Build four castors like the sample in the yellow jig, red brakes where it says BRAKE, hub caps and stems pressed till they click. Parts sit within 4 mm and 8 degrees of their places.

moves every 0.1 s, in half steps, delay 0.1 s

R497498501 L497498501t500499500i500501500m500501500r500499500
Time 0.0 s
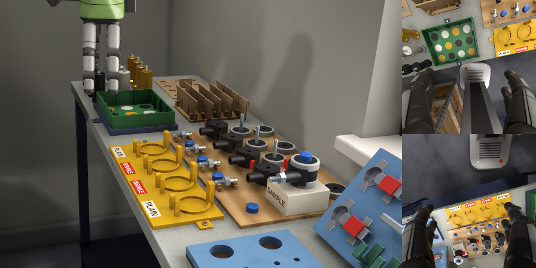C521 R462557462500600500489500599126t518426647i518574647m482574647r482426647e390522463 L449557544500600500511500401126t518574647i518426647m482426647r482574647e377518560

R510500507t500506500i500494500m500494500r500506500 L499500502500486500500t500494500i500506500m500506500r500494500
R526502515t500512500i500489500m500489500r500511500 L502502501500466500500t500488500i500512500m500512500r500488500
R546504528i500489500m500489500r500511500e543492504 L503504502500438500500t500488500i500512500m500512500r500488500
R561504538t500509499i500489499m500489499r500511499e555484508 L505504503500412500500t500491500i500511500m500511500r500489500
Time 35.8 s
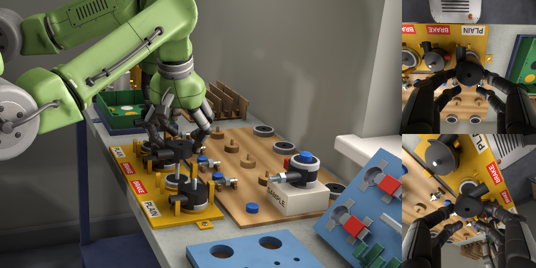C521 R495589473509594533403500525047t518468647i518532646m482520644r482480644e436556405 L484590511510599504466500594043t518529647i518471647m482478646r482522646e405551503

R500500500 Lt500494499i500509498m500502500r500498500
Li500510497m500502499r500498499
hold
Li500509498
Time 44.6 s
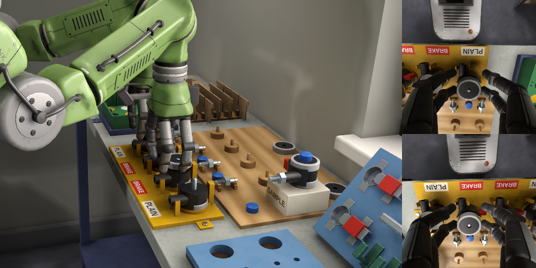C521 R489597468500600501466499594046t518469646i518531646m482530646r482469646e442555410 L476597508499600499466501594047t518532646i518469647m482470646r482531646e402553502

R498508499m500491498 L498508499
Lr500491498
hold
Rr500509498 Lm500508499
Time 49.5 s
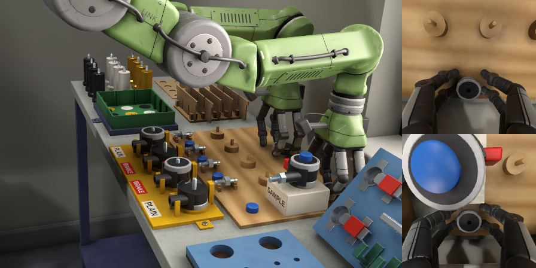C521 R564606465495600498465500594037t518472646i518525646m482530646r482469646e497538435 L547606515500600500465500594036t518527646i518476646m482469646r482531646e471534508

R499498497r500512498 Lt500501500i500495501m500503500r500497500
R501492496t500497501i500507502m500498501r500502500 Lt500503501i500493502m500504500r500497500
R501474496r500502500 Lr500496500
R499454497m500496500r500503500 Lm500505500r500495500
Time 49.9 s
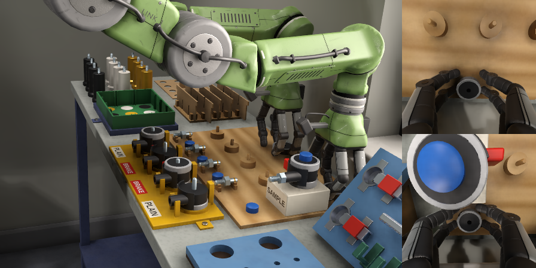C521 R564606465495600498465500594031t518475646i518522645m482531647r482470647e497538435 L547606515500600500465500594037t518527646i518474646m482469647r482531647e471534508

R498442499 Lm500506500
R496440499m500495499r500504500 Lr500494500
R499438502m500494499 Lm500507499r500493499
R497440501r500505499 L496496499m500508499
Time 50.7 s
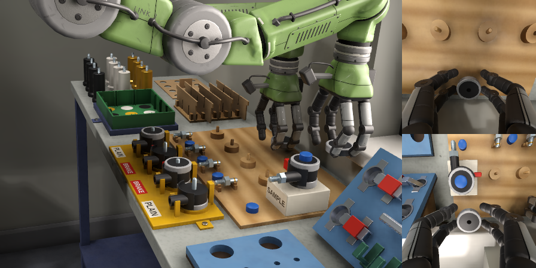C521 R562583465496600498465500594040t518472646i518528647m482530647r482469647e496534434 L545601514500600500465500594040t518528647i518472647m482469647r482531647e469535508

R389486501m500492498 L425440469m500510498
R386496491 L407468462r500489498
R387500478r500508498 L398490458m500511497r500489497
R390500467m500491498r500509498 L397496456
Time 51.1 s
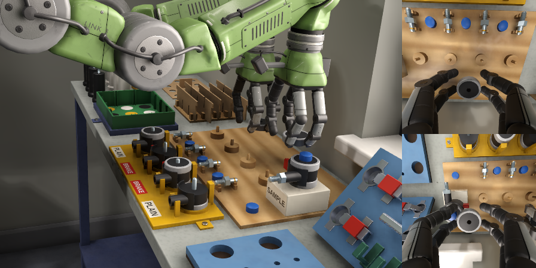C521 R541580464496600498465500594040t518472646i518528647m482530647r482470647e480539431 L530590508501600500465500594040t518528647i518472647m482469647r482531647e455541505

R391502461 L396500457m500512497r500488497
R392502460r500510498 L396500457
R391502461m500490498 L395500456m500513497r500487497
R394504461r500511498 L396500457
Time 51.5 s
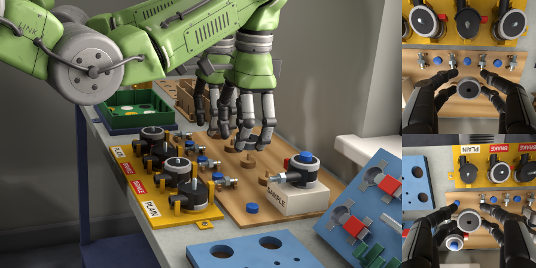C521 R519580456496600499465500594040t518472646i518528647m482530647r482470647e461542421 L509590499501600500465500594040t518528647i518472647m482470647r482531647e436548502

R402524463 L396502457m500514497r500486497
R416544468m500489497 L401504458
R447556482r500512498 L420508468r500485496
R478552493m500488497 L443510477m500515496
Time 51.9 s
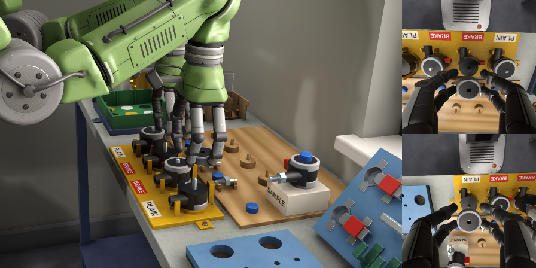C521 R500586449496600498465500594040t518472646i518528647m482530647r482470647e443546411 L488590490501600500465500594040t518528647i518472647m482470647r482530647e417551501

R496534499 L470510487
Rr500513497 Lm500516496r500484496
Rm500488497
Lm500517496
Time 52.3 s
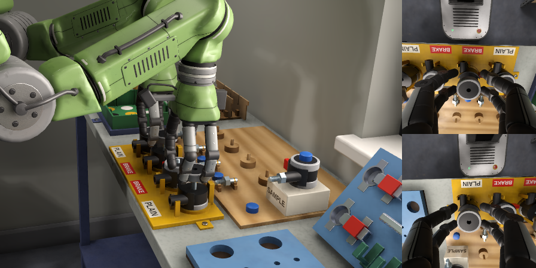C521 R499592449495600498465500594040t518472646i518528647m482530647r482470647e440551409 L483592488500600500465500594040t518528647i518472647m482470647r482530647e411552502

Rt500497500i500504500m500491498r500510497 Lt500503500i500496500m500513496r500487496
R500502500499500502500 L499502502t500504500i500495500m500512497r500488497
R499506502498500503500i500503500 L500506500499500502500t500504500r500489497
R499510502498500503500m500491498 L500512500m500511497r500489497
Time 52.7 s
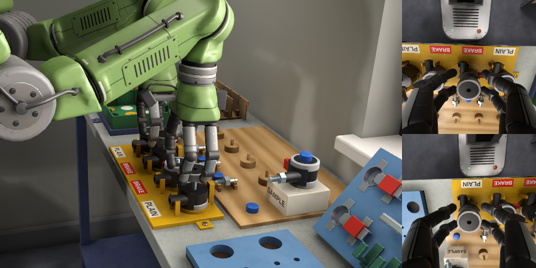C521 R499592449494600497465500594045t518469646i518531647m482530647r482470647e441551409 L483592488500600500465500594046t518531647i518469647m482470647r482530646e411552502

R500514500m500492498r500509497e500498500 L500514500
R498518499e497498498 L497518501r500489497
R498520499e495502497 L498520499m500510497r500490497
R497518501r500508498e497506498 L498520499e500508500
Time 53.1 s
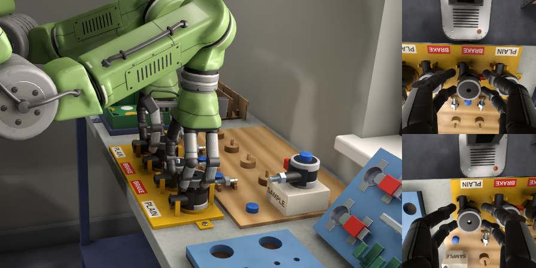C521 R499596449493600497465501594046t518469646i518531647m482531647r482471646e441551410 L483596488499600499465500594049t518532647i518468647m482469646r482530646e411553502

R497514501m500492498e497502498 L499514502r500491498
Rr500507499e498500499 L497508501m500509498
R498502499
Rr500507499 Lm500508499r500491499
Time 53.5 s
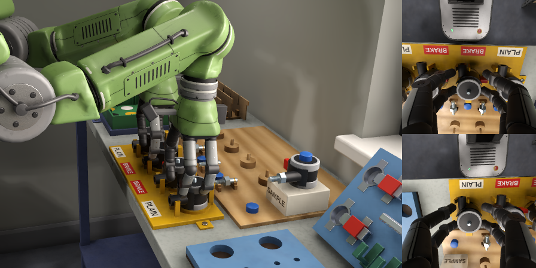C521 R499598449493600497465501594046t518469646i518531647m482530646r482470646e441551409 L483599488499600500465500594049t518532647i518468647m482469646r482531646e410555502

Rm500493498r500507499 Lr500492499
Rt500497500i500503500m500496499r500504500 Lt500503500i500497500m500505499r500495499
Rt500493500i500507500m500501499r500499500 L498498499t500506500i500494500m500501500r500499500
Rm500503500r500497500 Lm500499500r500501500
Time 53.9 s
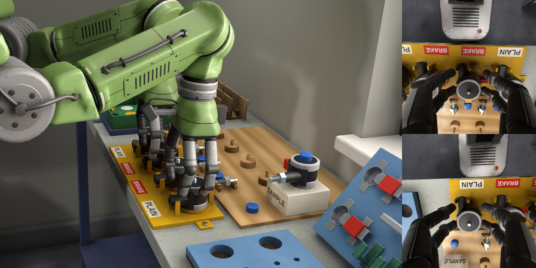C521 R499598449493600497465501594048t518468646i518532647m482530646r482469646e440552409 L483598488499600500465500594051t518534647i518467647m482469646r482531646e410555502

R500496500m500504500r500496500 Lm500499500r500501500
Rm500504500r500496500 L497498501t500501500m500498500r500502500
Rm500505501r500495500 Lm500497500r500503500
Lm500496500r500504500
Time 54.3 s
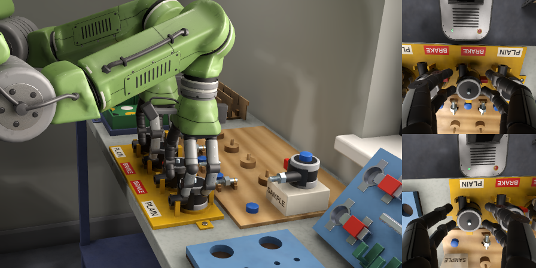C521 R499598449493600497465501594059t518462646i518538647m482534646r482466646e441551409 L483598488499600500465500594060t518538647i518462647m482467646r482533646e410555502

R497498501m500503501 L500498500m500496500r500505500
R497496501 L500496500m500497500
R502484504m500501500 L504482505
R508474513499500502500 L511470512499500504500
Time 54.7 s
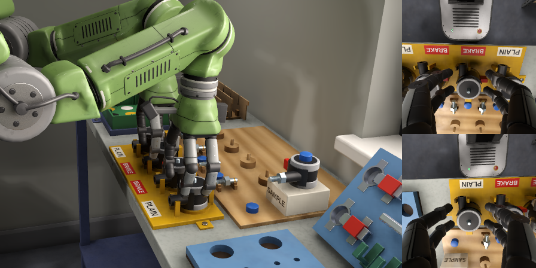C521 R499597449493600497465501594059t518462646i518538647m482537647r482463646e441551409 L483598488499600499465500594060t518538647i518462647m482463646r482537646e411555502

R526474534498500506500e545468530 L529472532496500509500e519488496
R544484553498498511500 L549484549494500516500
R556492564498498511500 L562494563495502518500
R554502563498498511500 L562502563495502518500
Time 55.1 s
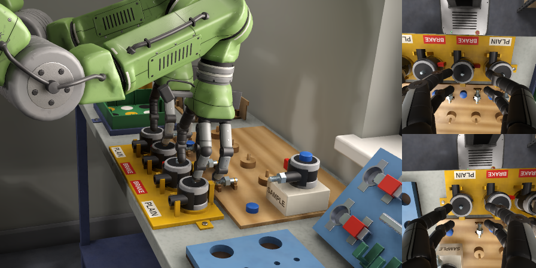C521 R505593457488599495465500594060t518462646i518538647m482538647r482463646e449546415 L490593495491600497465500594060t518538647i518462647m482463646r482538646e419551502

R540510548498500506500 L544510549497500512500
R522516529 L524516528498500506500
R505512511500500500500 L507512512
R499502502
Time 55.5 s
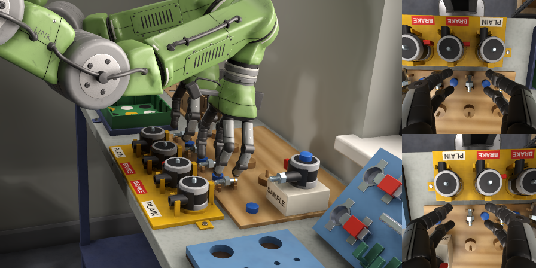C521 R513596466484598493465501593060t518462646i518538647m482538647r482463646e461545424 L499596504483598494466500594060t518538647i518462647m482463646r482538646e433546504

hold
hold
hold
hold
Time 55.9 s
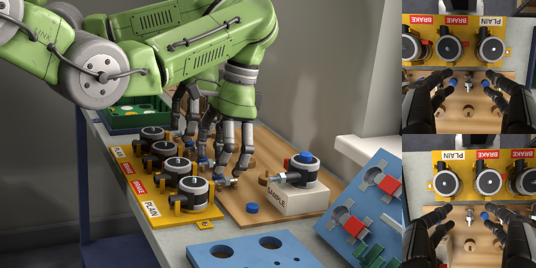C521 R513596466484598493464500593060t518462646i518538647m482538647r482463646e462545425 L499596504483598494466500594060t518538647i518462647m482463646r482538646e433547504

R498504499t500505500i500494500m500494500r500505500 L498502499t500494500i500506500m500505500r500495500
R497508498501502498500t500511500i500489500m500489500r500511500 L498506499t500489500i500511500m500511500r500489500
R498510499t500512500i500488500m500488500r500512500 L498510499t500488500i500512500m500512500r500488500
R498510499t500512500i500488500m500488500r500512500e500496500 L498510499t500488500i500512500m500512500r500488500e499498502
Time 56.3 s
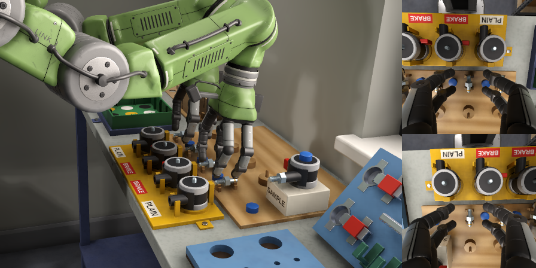C521 R513597466484599494465500594046t518469647i518531647m482532647r482468646e461546425 L499597504483598494466500594047t518531647i518468647m482469646r482532646e433547504

R500510500t500504500i500496500m500496500r500504500 L499510502t500498500i500503500m500502500r500498500
R498510499t500504499i500493498m500493498r500506499 L500508500498498499500t500495499i500508498m500507499r500493499
R497510501t500502500i500498500m500497500r500501500 L498512499t500498500i500504500m500503500r500497500
R497508501t500504500i500496500m500495500r500504500 L498510499t500497499i500504499
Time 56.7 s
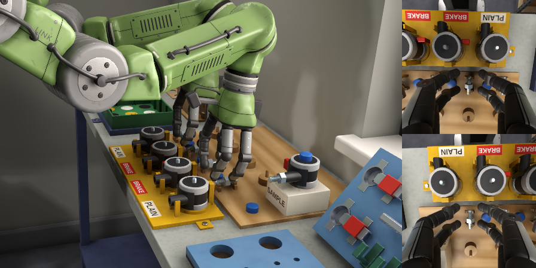C521 R513599466484599494465500594030t518477646i518523646m482523646r482477646e461546424 L499599504483598494465500594030t518523646i518477646m482477646r482524646e433548504

R498516499t500500501i500500501m500499500r500501500 L497516501t500495499i500507499m500506499r500493499
R498522499t500504499i500493498m500494498r500507498 L498522499t500500501i500500501m500499500r500500501
R500520500t500500501i500500501m500499500r500499500 L498520499t500497500i500504499m500504499r500496499
R498514499t500504499i500495499m500495499r500504499 L498514499t500502501i500497501m500498501r500502501
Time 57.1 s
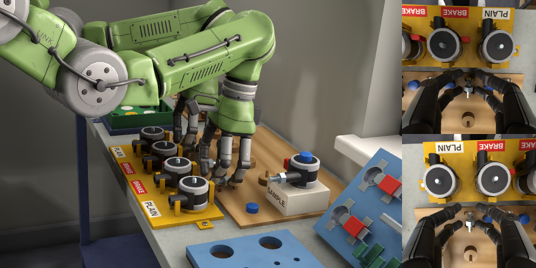C521 R513603466484599494465500594023t518480646i518519646m482519645r482481645e461548424 L499603504483598494465500594023t518520646i518481646m482480646r482520646e433549504

R498506499t500500501i500501501m500501501r500499501 Lt500501500
hold
Rt500499500
Rr500500501
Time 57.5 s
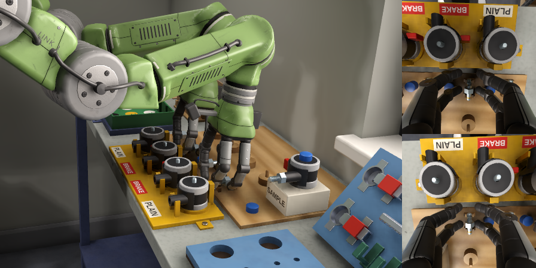C521 R513604466484599494465500594022t518481647i518519646m482518646r482481646e461549424 L499604504484598494465500594026t518521646i518480646m482479646r482521647e432550504

Rt500504499i500498500m500498500r500501500 Lt500497500i500503500m500502500r500497500
R497500501t500505500i500495500m500496500r500504500 L498500499t500495500i500505500m500505500r500495500
R497502501r500505500 L498502499r500495500
Rt500504500i500495500m500496500 Lt500495500i500505500m500505500r500495500
R499500502t500504500i500495500m500496500r500504500 Lt500495500i500505500m500505500r500495500
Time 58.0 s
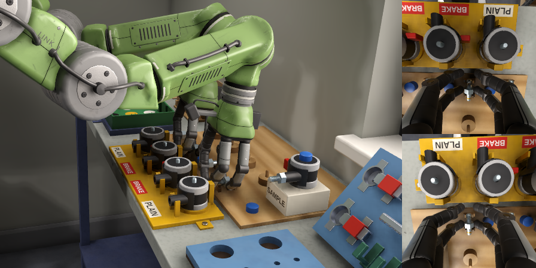C521 R513605466484599494465500594014t518485646i518515646m482516646r482483646e461549424 L499605504484598494465500594017t518517646i518484647m482483646r482517647e432550504

Rt500504500i500495500m500501500r500499500 Lt500495500i500505500m500505500r500499500
Rt500504500i500495500m500501500 Lt500495500i500505500m500501500
Rt500504500i500495500 Lt500495500i500505500m500499500r500500499
Rt500504500i500495500 Lt500495500i500505500
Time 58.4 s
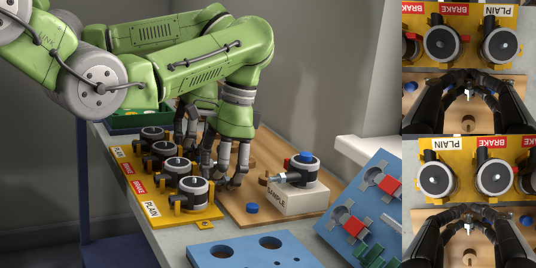C521 R513605466484599494465500594003t518490646i518510647m482516647r482483647e461549424 L499605504484598494465500594006t518510646i518489647m482485647r482517647e432550504

Rt500504500i500495500 Lt500495500i500505500
Rt500501500i500498500m500498500r500502500 Lt500498500i500503500m500502500
Rt500504498i500493497m500492498r500508498 Lt500498499i500505498m500507498r500493498
Rt500503500i500497499m500496500r500505500 Lt500494496i500511494m500513495r500487495
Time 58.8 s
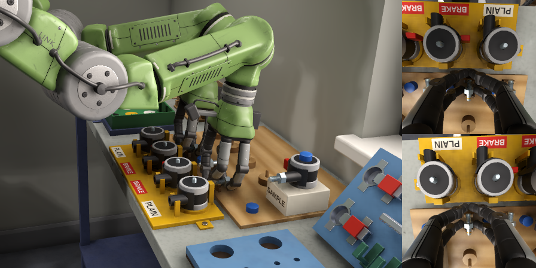C521 R513605466484599494465500594000t518493647i518507647m482515647r482483647e461549424 L499605504484598494465500594000t518507647i518492647m482485647r482517647e432550504

Rt500501500m500499500r500502500 Lt500490494i500516491m500518492r500482493
Rt500503498i500494497m500496498r500505498 Lt500496498i500506497m500509497r500491497
Rt500503498i500493497m500495498 Lt500499500i500502499m500504499r500496499
Li500501499
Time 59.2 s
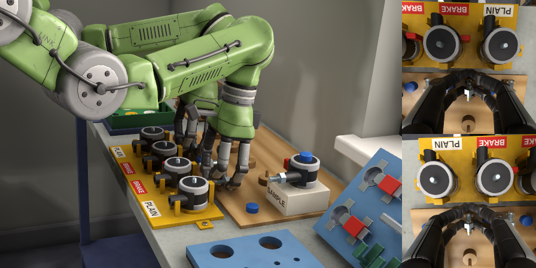C521 R513605466484599494465500594000t518493647i518506647m482514647r482484647e461549424 L499605504484598494465500594000t518506646i518494646m482487646r482515646e432550504

R498498499 Lt500499499m500505498
R498496499 L500496500r500495498
R498480499 L498480499
R497458498 L497458498i500503499
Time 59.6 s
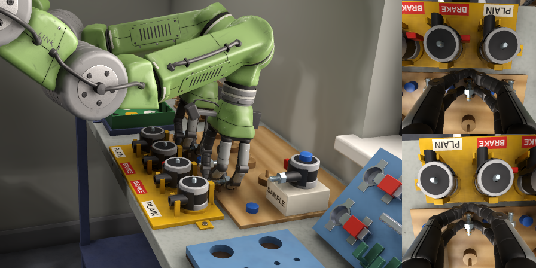C521 R513604466484599494465500594000t518493646i518505647m482514646r482484647e461549424 L499604504484598494465500594000t518507646i518493646m482486647r482516647e432550504

R487436491i500495498 L485436490
R471426478 L471426478
R450442460 L449444461
R432470443 L430472446
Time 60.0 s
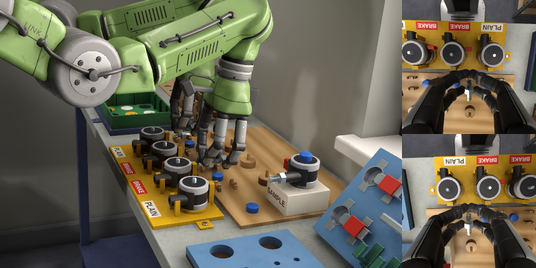C521 R509592464485599494465500594000t518493646i518505647m482514646r482484647e459544422 L495592502484599494465500594000t518507646i518493646m482486647r482516647e430545504

R422492433 L420492437
R420498432t500503498 L419498434
R420502432e416478442 L419502434
R422506436t500502499i500496498 L421506438
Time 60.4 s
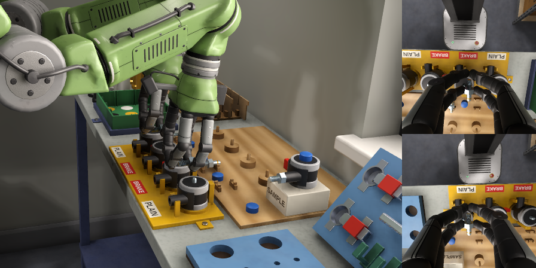C521 R494589450485599495465500594000t518493646i518505647m482514646r482484647e444542411 L479590489485599494465500594000t518507646i518493646m482486647r482516647e416545502

R431528445 L430528446
R443554455 L442554457
R467560473 L467560473
R488552489 L489554491
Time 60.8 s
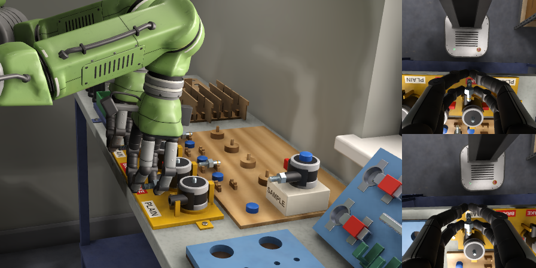C521 R481597439484599494465500594000t518492646i518505646m482514647r482484647e428542401 L466597478484599494465500594000t518507646i518493646m482486647r482516646e405551504

R500532500 L500532500
R500514500 L502512501
hold
hold
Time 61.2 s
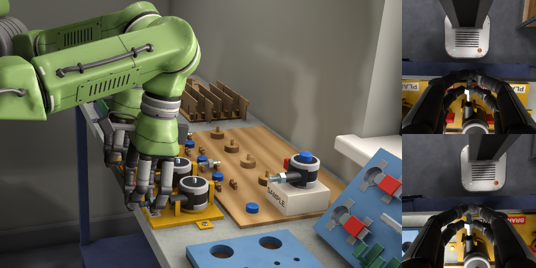C521 R480603439484599494465500594000t518492646i518505646m482514646r482484647e427545400 L466603478484598494465500594000t518507646i518493646m482486647r482516646e404555504

hold
L497500501
hold
hold
R504498501500498500500e505512503 L506498502
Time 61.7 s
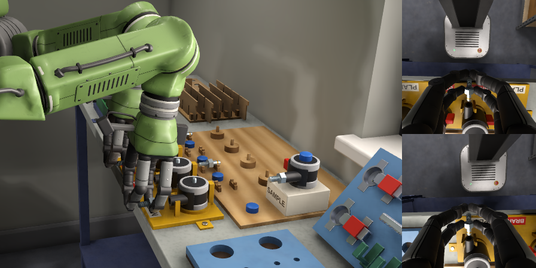C521 R480603439484599494465500594000t518492646i518505646m482514646r482484647e426545400 L466603478484598494465500594000t518507646i518493646m482486647r482516646e404555504

R511498502 L512498503
R514498504 L516500506
R514498507 L514500507
L509498504
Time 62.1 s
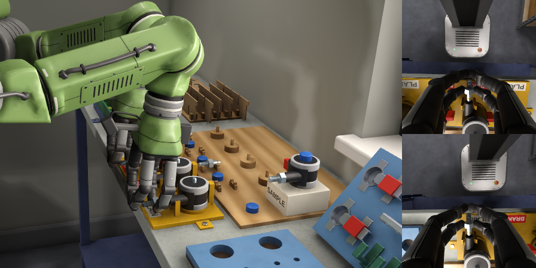C521 R482602439484599494464500593000t518492646i518505646m482514646r482484647e428547401 L468603478484598494465500594000t518507646i518493646m482486647r482516646e406556503

R503498502
hold
hold
hold
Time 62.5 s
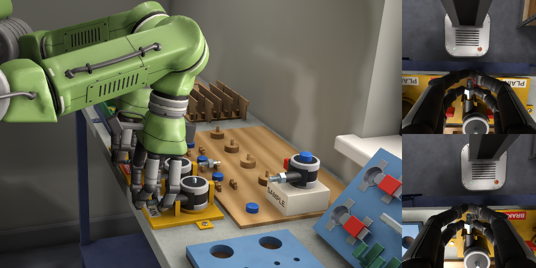C521 R483602440484599494464500593000t518492646i518505646m482514647r482484647e429547402 L469602479484598494465500594000t518507646i518493646m482486647r482516646e407555503

R506500502e507512504 L505500503
R514500504 L513500506
R517500507 L517500507
R514500507 L516500506
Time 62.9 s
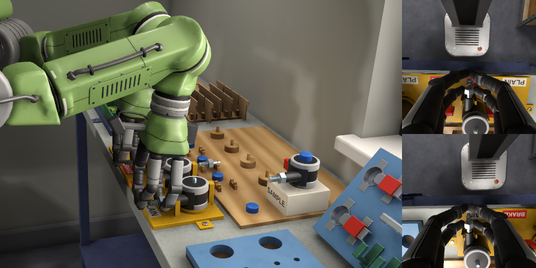C521 R485602440484599494464500593000t518492646i518505646m482514647r482484647e430549403 L470603479484598494465500594000t518507646i518493646m482486647r482516646e408556503

L508500503
hold
hold
R500498500
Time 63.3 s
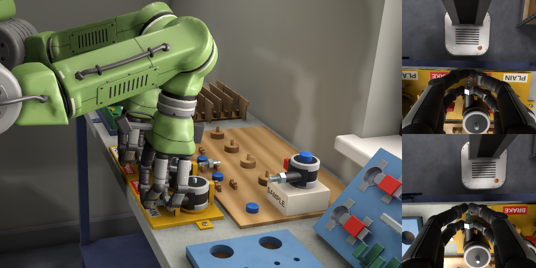C521 R487603441484599494464500593000t518492646i518505646m482514646r482484647e432549404 L472603480483598494465500594000t518507646i518493646m482486647r482516646e409556502

Ri500497498
hold
hold
R502498501
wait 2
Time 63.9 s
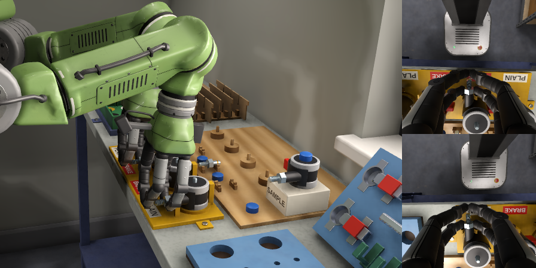C521 R487602441484599494464500593000t518493646i518506646m482514646r482484647e432549404 L472603480484598494465500594000t518507646i518493646m482486647r482516646e409556502

hold
R499500502t500500499i500498499m500497499r500504499 Lt500499500i500501500m500504499r500496499
Rt500494500i500506500m500501499r500500499 L497500501t500505500i500495500m500500499r500500499
Rt500487500i500514501m500505500r500496500 Lt500512501i500488501m500495500r500504500
Rt500486501i500516501m500507500r500495500 Lt500513501i500486501m500493500r500505500e497494501
R497500501 Lm500493500r500505500
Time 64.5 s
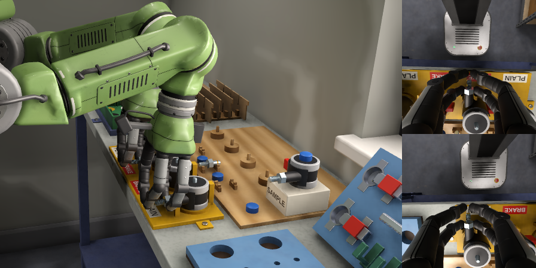C521 R487602441484599494464500593007t518487646i518510646m482515646r482483646e432549404 L472603480484598494465500594006t518511646i518490646m482485646r482517646e409556502

R496500499t500496500i500506500 Lm500496500r500503500
R495500497 L494500498i500498500
R489500495 L489498495501500498500
R468502486502500494500t500501500 L468500491503500492500e462496511
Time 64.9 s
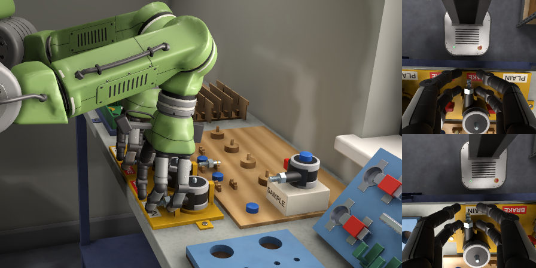C521 R487602441484599494464500593028t518478647i518522647m482521646r482479647e432548404 L472603480484598494465500594026t518520647i518479647m482479647r482521646e409555503

R450504474503502488500i500499500 L447502489505500489500e437496523
R462504460506502484500 L447504503506500484500
R488502456506500484500 L465502520506500484500
R509502472506500484500 L488502521506500484500
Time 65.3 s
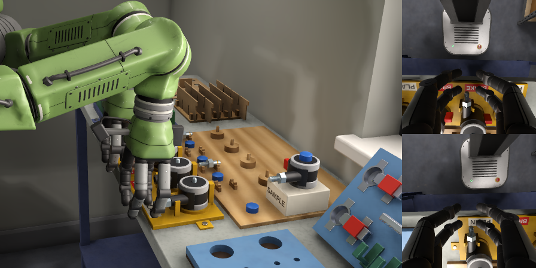C521 R480603436491600496465500594027t518479646i518521647m482521647r482479647e421549397 L464603479491600497465500594026t518521647i518479647m482479647r482521646e398555506

R516502494506500487500 L508502513504500486500
R528500509503500492500 L528502512
R537496513 L537498513
R534496511 L534496513m500502500
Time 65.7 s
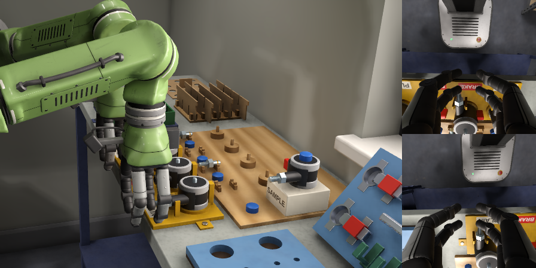C521 R482604433499600500465500594026t518479646i518521647m482520646r482479647e416549396 L464604482500600499465501594026t518521647i518479647m482478647r482521646e394555508

R531496511m500502501
hold
Rm500502501
L528500512m500502500
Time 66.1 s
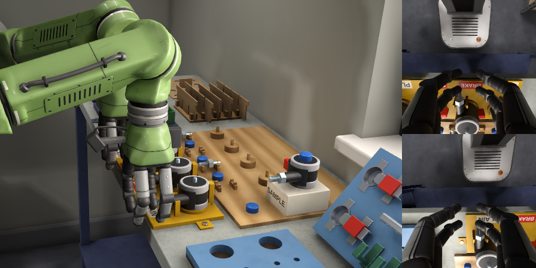C521 R483603433499600500464500593026t518479646i518521647m482519646r482479647e418550397 L465603482499600499467501594026t518521647i518479647m482478647r482521646e396556506

Rm500504502
R525498509t500502500i500498500m500501501r500502500 L525500509t500499500i500502500m500503500r500498500
R506498502t500503499i500494498m500497499r500506498 L505500503t500496499i500505499m500505499r500496499
R486494496t500507498i500489496m500491497r500512496 L485496497t500492497i500511496m500511497r500490497
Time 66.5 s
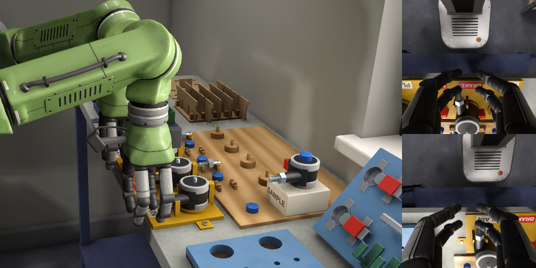C521 R483603433499600500463500593026t518479646i518521647m482519646r482479647e419550397 L465603482499600499467501594025t518520647i518479647m482479647r482521646e396556507

R483476496t500501500i500500501m500501500r500501500e476492482 L483478496t500499500i500501500m500502500r500499500
R491454503499502502500t500499501i500503501m500502501r500497501 L492458502501498503500t500502501i500497501
R509446533499502504500i500506502m500505502 L516446520499498504500
R529452565497500508500 L541450544497498508500
